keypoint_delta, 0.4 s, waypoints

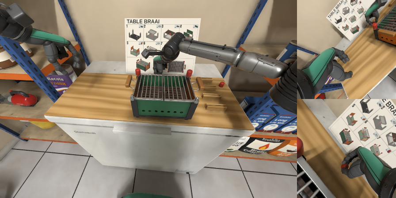R 46 344 507, 0 100 1, -28 -1 96, 12, tips 16 30 125, 23 54 125, 7 60 126, -10 41 60, -21 40 54. L -285 208 362, 0 100 -1, -35 -1 -94, 36, tips 15 -21 125, 24 -72 125, 6 -73 126, -10 -40 66, -22 -39 60. Base. Head 5 36. Camera 401, -1 72 70, 100 2 0

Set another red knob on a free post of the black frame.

R522424451495499512500500488t500518494i499493497m499488494r500501496l500501498 L500500499502499505498499497t500500500m500500500r500500499l500500500 B500500500
